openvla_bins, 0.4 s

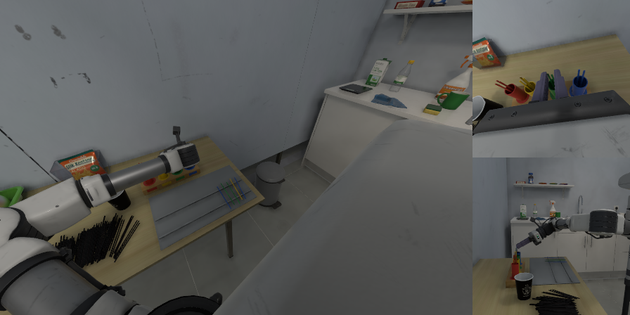R -274 -22 676, -55 -7 84, 79 -38 48, 13. Base. Camera 570, 0 -77 -64

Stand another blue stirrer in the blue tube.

151 137 118 83 151 107 30 128 128 128
